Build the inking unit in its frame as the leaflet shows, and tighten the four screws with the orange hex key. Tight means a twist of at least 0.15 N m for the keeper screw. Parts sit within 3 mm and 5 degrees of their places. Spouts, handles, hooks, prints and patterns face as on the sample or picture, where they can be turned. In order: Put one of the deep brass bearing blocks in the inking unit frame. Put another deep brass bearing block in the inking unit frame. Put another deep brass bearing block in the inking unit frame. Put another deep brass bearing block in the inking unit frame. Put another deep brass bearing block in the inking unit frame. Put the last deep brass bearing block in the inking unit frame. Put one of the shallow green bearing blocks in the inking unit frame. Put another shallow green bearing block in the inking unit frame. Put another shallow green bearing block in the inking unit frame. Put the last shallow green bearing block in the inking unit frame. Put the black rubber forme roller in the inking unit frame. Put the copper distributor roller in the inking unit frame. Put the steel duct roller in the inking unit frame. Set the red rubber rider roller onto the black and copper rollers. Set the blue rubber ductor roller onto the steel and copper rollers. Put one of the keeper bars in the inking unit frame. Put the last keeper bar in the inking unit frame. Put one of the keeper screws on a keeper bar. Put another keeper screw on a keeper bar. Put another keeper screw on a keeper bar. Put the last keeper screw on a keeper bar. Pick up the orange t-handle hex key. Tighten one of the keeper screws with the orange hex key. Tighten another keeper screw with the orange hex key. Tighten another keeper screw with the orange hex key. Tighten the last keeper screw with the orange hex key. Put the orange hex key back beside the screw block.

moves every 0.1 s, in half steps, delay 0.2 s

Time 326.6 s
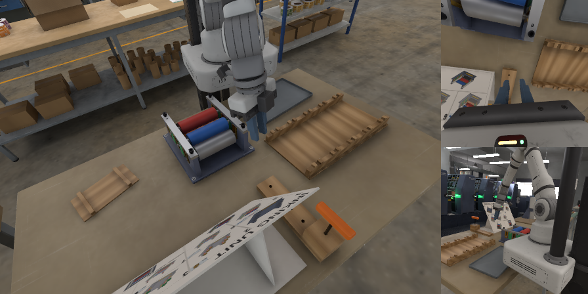C547 R516599348514598487568499573022e498473419

hold
hold
R504498497499492502512 B500500500
R511500492498482504500
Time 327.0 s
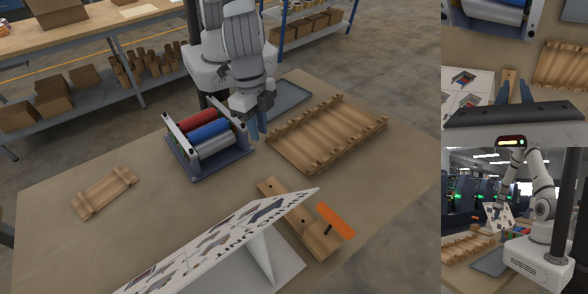C547 R516599349514598487568500573022e498473419

R516500486497474505500
R520500483497468505500
R521500482497464505500
R522500480497462505500
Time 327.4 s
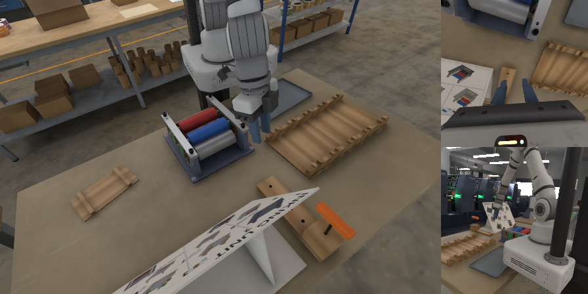C547 R518599346513598488557503582034e500474417

R523500482497464505500
R522498484497464505500
R523498482497464505500
R521500482497464505500
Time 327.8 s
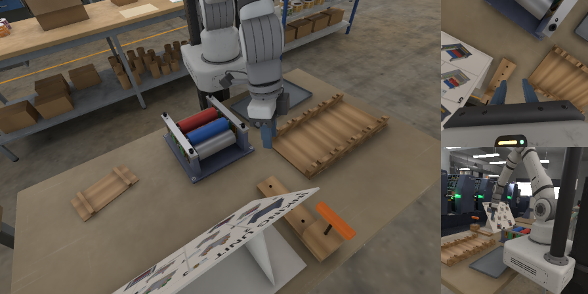C547 R523599342512599489531506595034e502476414

R521500482497464505500
R521500482497464505500
R521500482497464505500
R522498480497464505500
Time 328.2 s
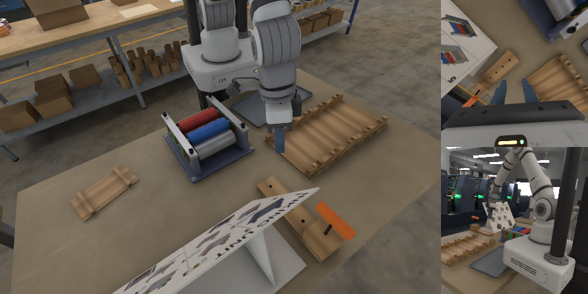C547 R528599338511599491504509600034e505479411

R519500481498464504500
R519500481498464504500
R518500478498464504500
R518500478498462504500
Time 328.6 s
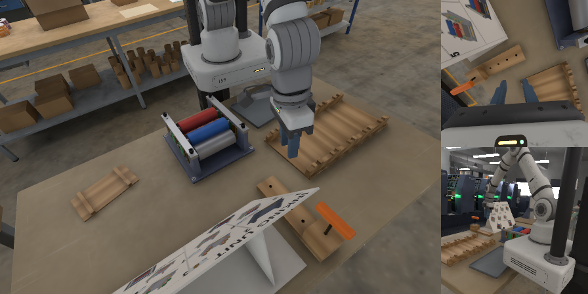C547 R532599334509599492476510597034e508481408

R518500478497462505500
R516498477499464506500
R516498477500464504500
R515500476498464504500
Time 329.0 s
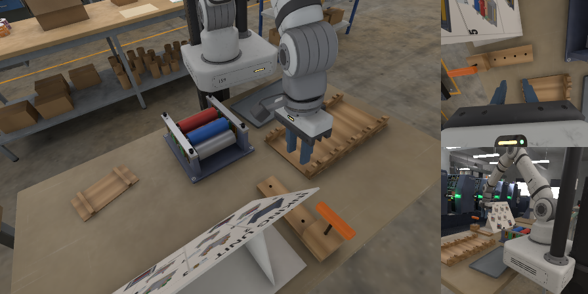C547 R536599329508599493449510586034e510485404

R513500475498464504500
R513498475498464504500
R513500475501464503500
R511500474501464503500
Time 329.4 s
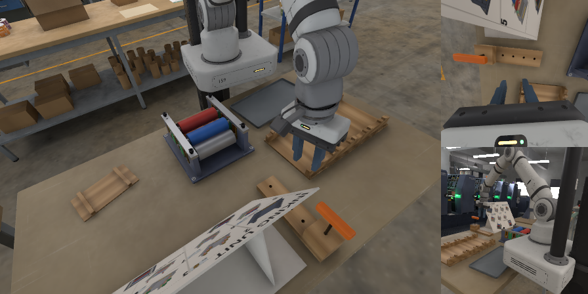C547 R540599324506600494428509568034e512489400

R509500473498464504500
R508500472498462504500
R507500474501462503500
R506500471501464503500
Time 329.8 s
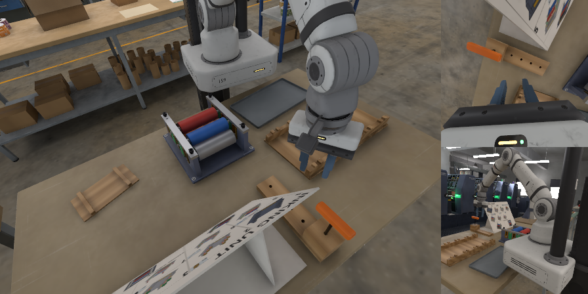C547 R542599318505600495411507546034e514493396

R506500471500464504500
R506498471498464504500
R505500473499464502500
R505500473501464503500
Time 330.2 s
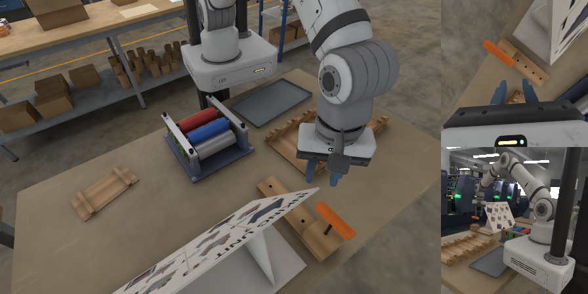C547 R544599312503600497402504519034e515499392

R506500471501464503500
R506500471501464503500
R503500472501464503500
R503502472501462503500
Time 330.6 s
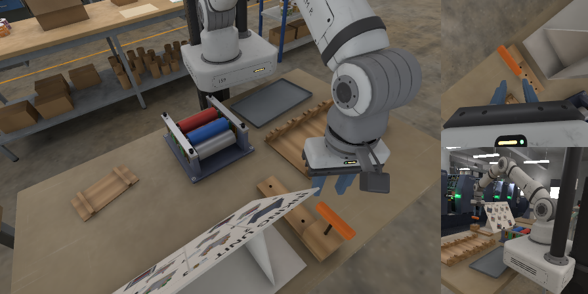C547 R545599306502600498400502491034e517505388

R506502471502462501500
R505502473502464501500
R503502477499470502500
R503502481499476502500
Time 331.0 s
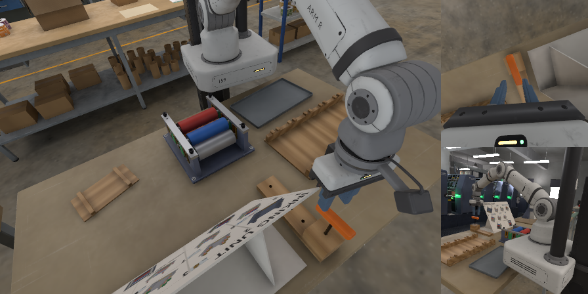C547 R546600299501600500407501463034e518513383

R504502488500484500500
R501504494500490500500
R499502497
R500500500500498500500
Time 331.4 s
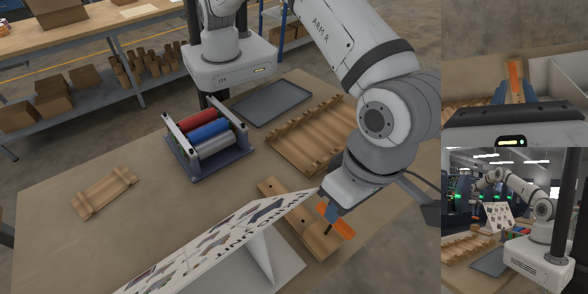C547 R546601296500600500414500449034e518517381

hold
hold
hold
R499516502
R501536503
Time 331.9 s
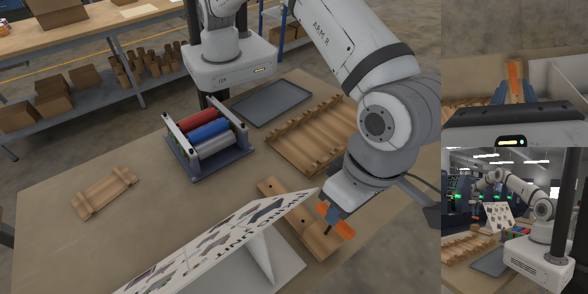C547 R546601296500600500415500447034e518518381

R501546503
R499546502
R499544502500498500500
R499542502
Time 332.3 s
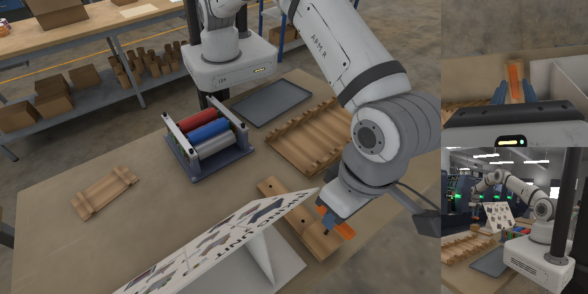C547 R546608296500600500415500447034e519521380

R500536500
R500524500
R500512500
hold
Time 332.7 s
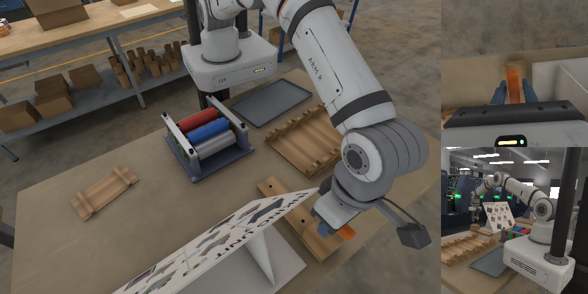C547 R546617296500600500416500447034e519524379

hold
R500498500500500500466
hold
hold
hold
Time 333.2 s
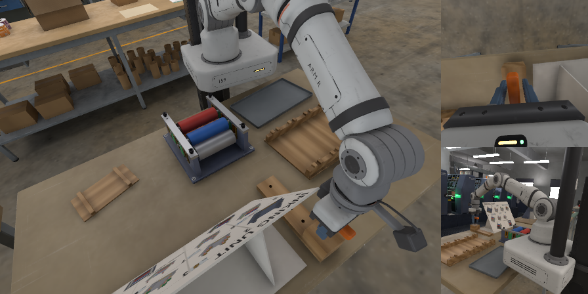C547 R546618296500600500416500447033e519525379

hold
hold
hold
hold
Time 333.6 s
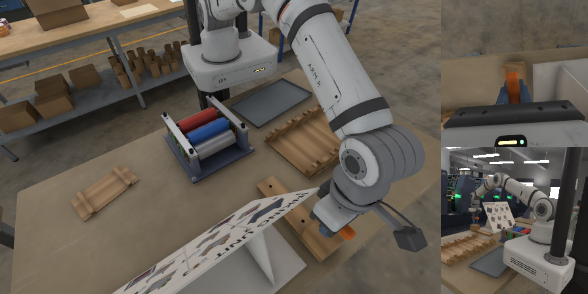C547 R546618296500600500416500447017e519525378

R499478502
R499454502
R500434500
R500424500
R499420502
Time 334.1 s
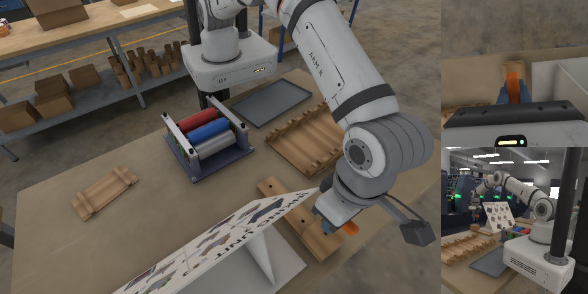C547 R546609296500600500416500447017e519521380

R497416505500498500500
R492410516500478500500
R483406532500456500500
R471418557500440500500
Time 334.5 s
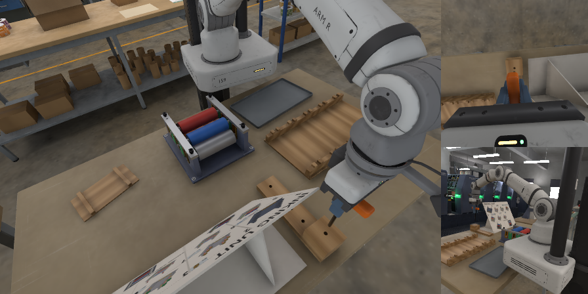C547 R546591297500600500419500441017e517512384

R460440578502432501500
R453466591502430501500
R450486596503428499500
R449496598503428499500
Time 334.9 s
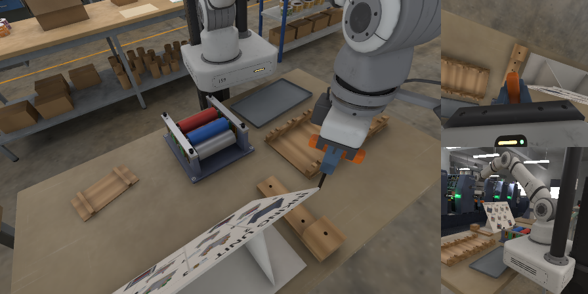C547 R538578313500600499457499410017e512491398

R449498599502428501500
R449498599500428500500
R449500598500430500500
R449500598502430501500
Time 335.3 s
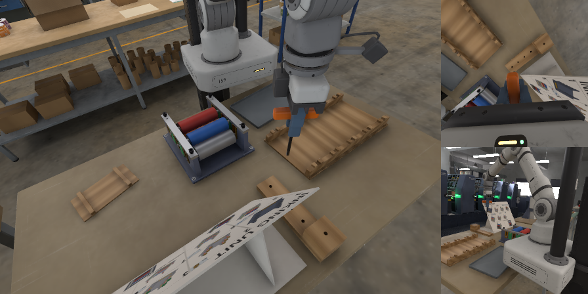C547 R527577334500600499510499400017e505476415

R449500598502428501500
R449500598502428501500
R450502596502428501500
R455504583503428499500
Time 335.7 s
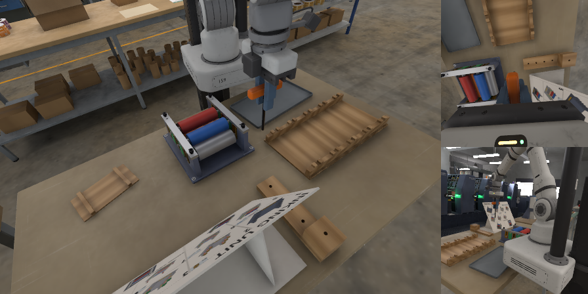C547 R515577356500600499559500420017e499466432

R464506565503428499500
R478508543500428500500
R488508523500432500500
R495506509502452501500
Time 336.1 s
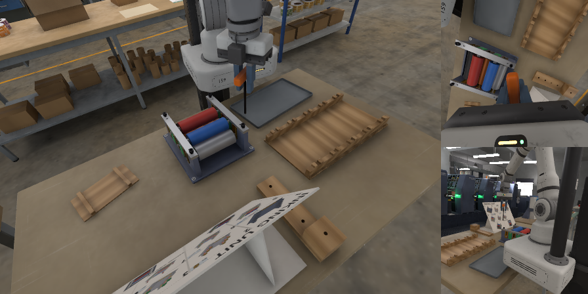C547 R508579370500600500593500462017e495463443

R499502502500472500500
R500500500
hold
R500500500500500500500
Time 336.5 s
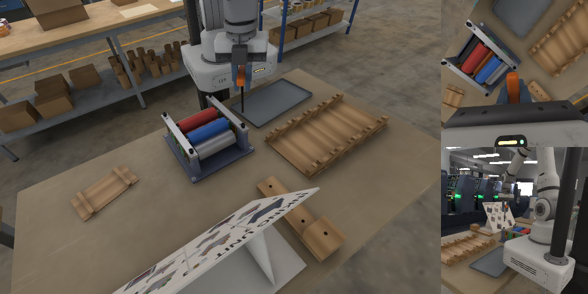C547 R507580372500600500599500486017e495462443

hold
R500502500
R500512500
R502526501
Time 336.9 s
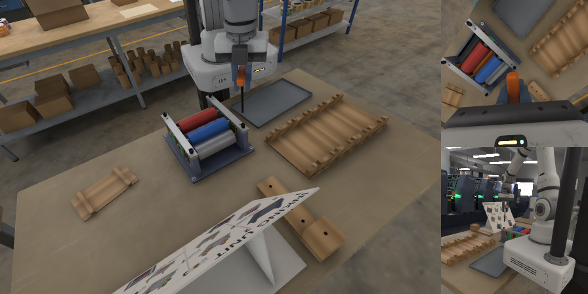C547 R507580372500600500599500486017e495462443

R502536501
R500540500
R500534500
R500524500
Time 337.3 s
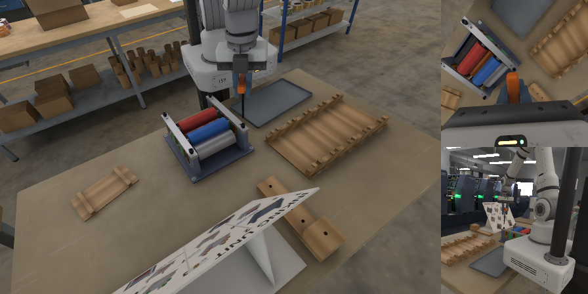C547 R507587372500600500599500486017e496464438

R500514500
R499510502500502500500
R499506502500516500500
R502506501500536500500
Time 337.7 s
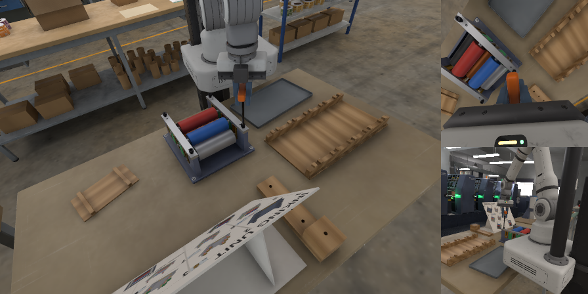C547 R507591372500600500599500486017e496465435

R502506501500568500500
R502506501500596500500
R502506501500610500500
R502500501500612500500
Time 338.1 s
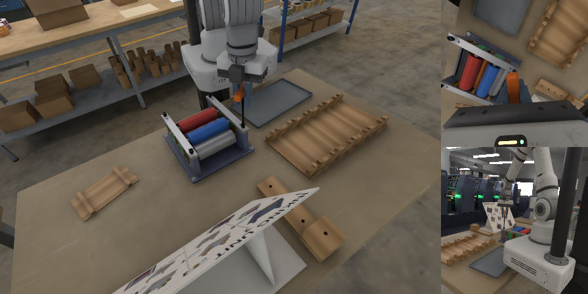C547 R507592372499600500581500442017e496465435

R501500498501610498500
R501500498499610497500
R504500497498610499500
R504500497498610499500
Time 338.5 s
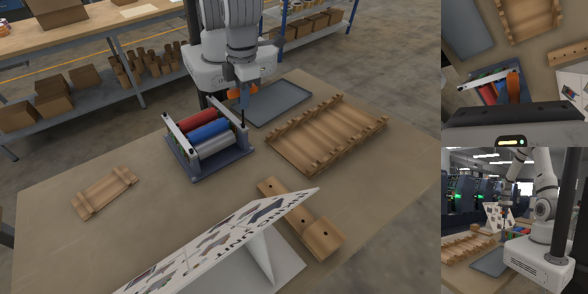C547 R507592372500600500511500401017e496465434

R504500497498610499500
R504500497498612499500
R504500497498612499500
R501500498498610499500
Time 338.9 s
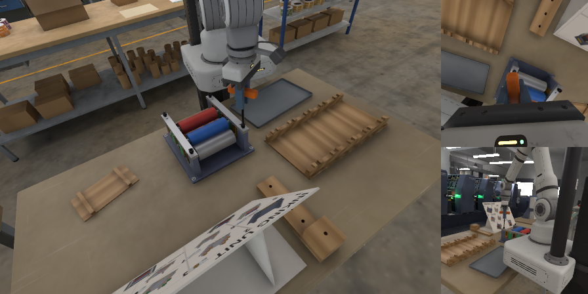C547 R507592372499600501434500425017e497465434

R501500498496610498500
R501500498496602498500
R502500496498564499500
hold
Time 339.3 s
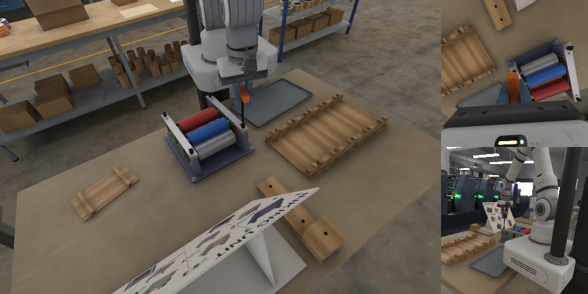C547 R507592372499600500400499496017e496465434

hold
hold
R501500498498546499500
R500502500498592499500
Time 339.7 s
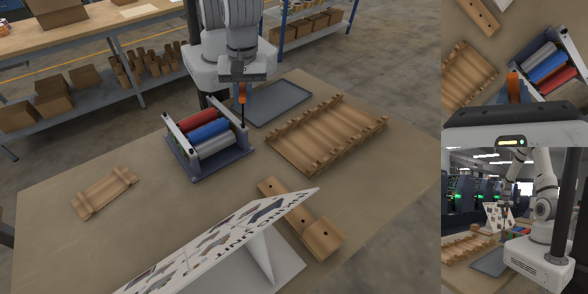C547 R507592372499600501400499507017e496465434

R500502500497608501500
R500502500497610501500
R500502500498612499500
R500502500498612499500
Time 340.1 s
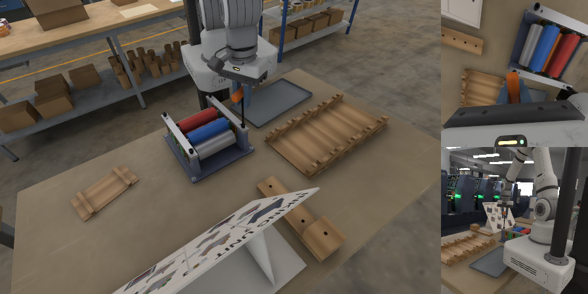C547 R507592372500600500432499573017e496465434

R500504500500610500500
R501504498499610502500
R503504499499610502500
R500504500500610500500
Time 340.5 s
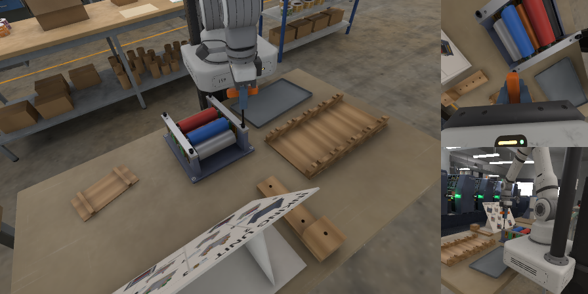C547 R507592372500600500509500600017e496465434

R500504500498610499500
R502504501500606500500
R503504499500578500500
R503504499500544500500
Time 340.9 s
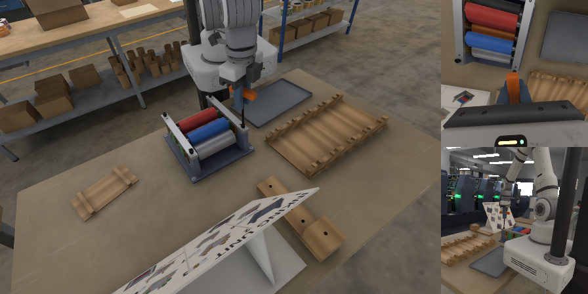C547 R507592372500600500579500562017e496465434

R502504501500520500500
hold
hold
R500496500
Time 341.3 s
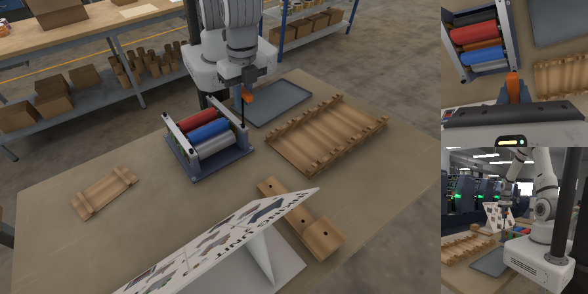C547 R507592372499600500590501543017e496465434

R499488502501492498500
R499486502501454498500
R499492502498412499500
R498498499500392500500
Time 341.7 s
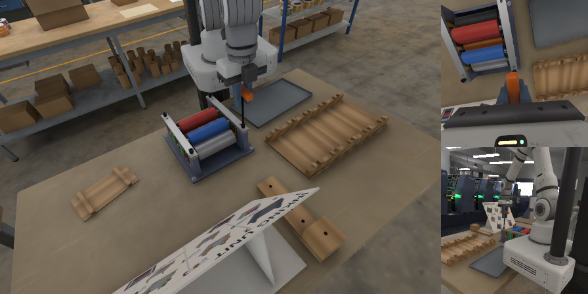C547 R507591372500600500583500556017e496465436

R499500497500390500500
R501500498501390498500
R500500500501390498500
R500500500500390500500
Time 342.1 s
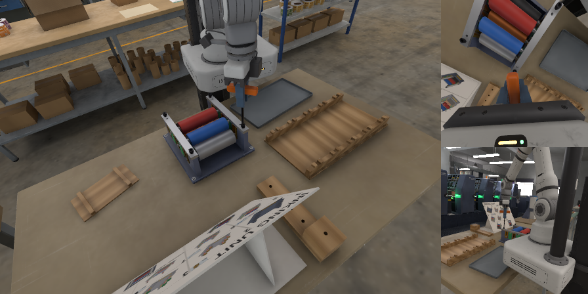C547 R507590372500600500515500599017e496465436

R500500500500390500500
R500500500500390500500
R500500500501390498500
R500500500501390498500
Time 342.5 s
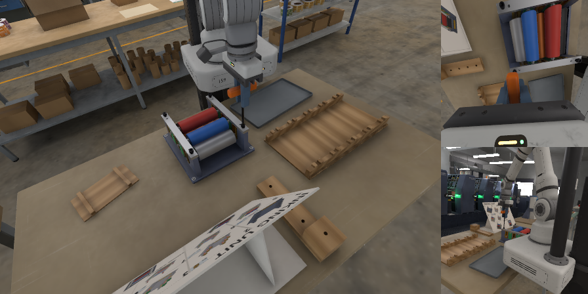C547 R507590372500600500437500578017e496465436

R500500500500390500500
R500498500500390500500
R502498501500388500500
R502500501500388500500
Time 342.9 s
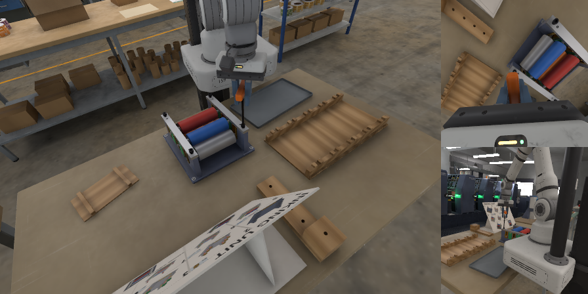C547 R507590372500600500400500506017e496465436

R500500500500390500500
R500500500500390500500
R500500500500390500500
R499500502500390500500
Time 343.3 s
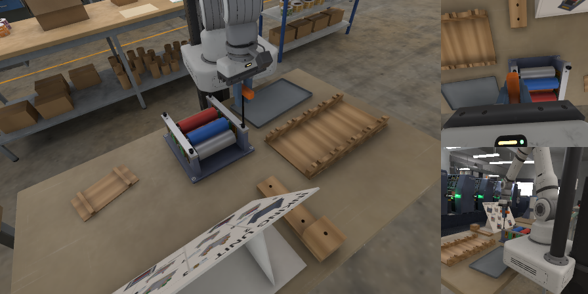C547 R507591372500600500429500430017e496465436

R499500502501394498500
R500504500501420498500
R500508500500454500500
R500506500499492502500
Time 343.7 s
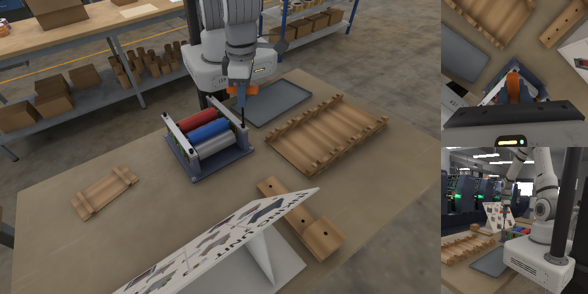C547 R507591372500600500494500400017e496465435

R502502501500530500500
R500500500500568500500
R500500500500596500500
R500500500500608500500
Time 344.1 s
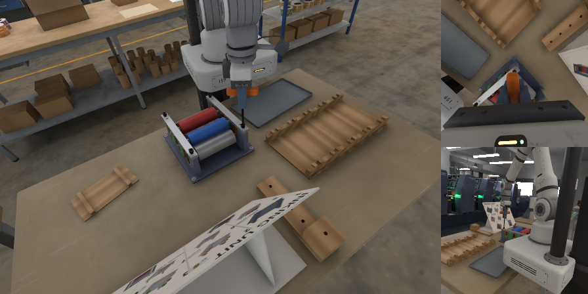C547 R507592372500600500476500403017e496465435

R501500498500610500500
R501500498500610500500
R500500500498610499500
R500500500498610499500
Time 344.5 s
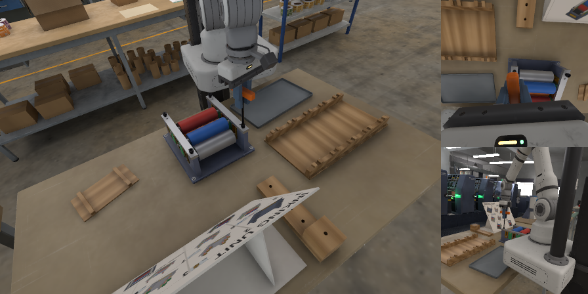C547 R507592372500600501412500452017e496465434

R500500500500612500500
R501500498500612500500
R500500500499610502500
R500500500497610501500
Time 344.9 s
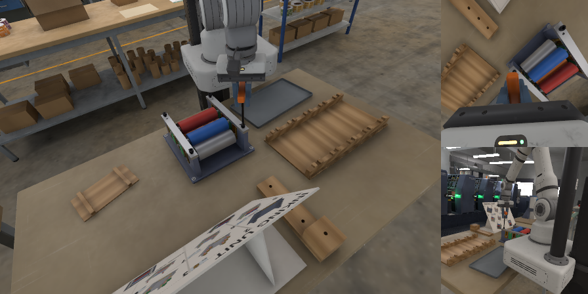C547 R507592372500600501406500533017e496465434

R500500500498610499500
R500500500500610500500
R500500500500610500500
R500500500499610502500
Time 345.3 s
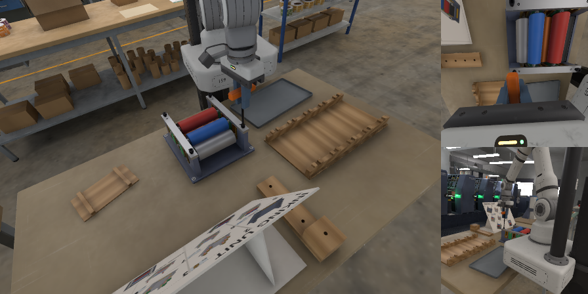C547 R507592372500600500461500592017e496465435

R500500500499612502500
R500500500499612502500
R500500500499610502500
R499500502497608501500
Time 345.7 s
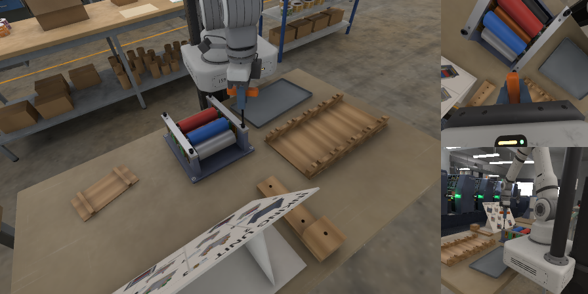C547 R507592372500600500542500591017e496465435

R499500502500598500500
R500500500500560500500
R500500500500522500500
hold
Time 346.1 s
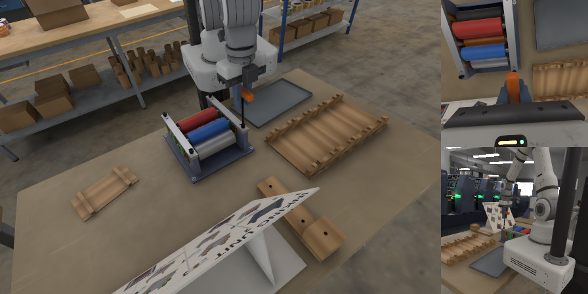C547 R507592372500600500589500546017e496465435

R500500500500500500500
hold
R500494500
R500490500500494500500
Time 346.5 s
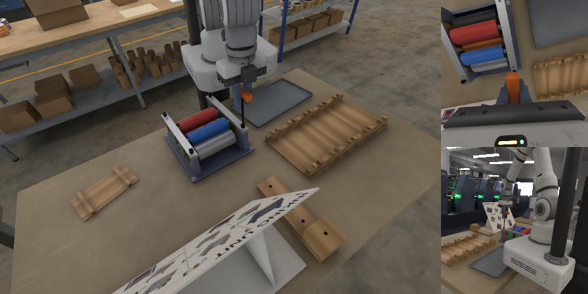C547 R507592372500600500590500544017e496465435

R500490500500454500500
R500496500500412500500
R500500500500394500500
R500500500501390498500
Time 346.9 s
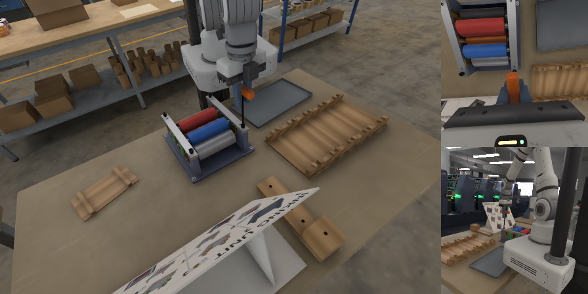C547 R507591372500600500570500571017e496465436

R500500500501390498500
R498500499500390500500
R500500500500390500500
R500498500501390498500
